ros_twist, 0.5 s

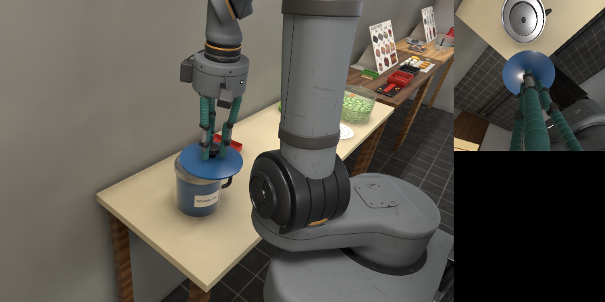R 403 6 1076, 1 -1 -100, 0 -100 1, 28. Base. Camera 28 469 1462, 49 -68 -54, -76 -64 11

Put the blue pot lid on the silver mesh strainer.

twist: {linear: {x: 0.125, y: -0.106, z: -0.037}, angular: {x: 0.00, y: 0.00, z: 0.00}}
gripper: {position: 0.000}
cmd_vel: {linear: {x: 0.000, y: 0.000}, angular: {z: 0.000}}
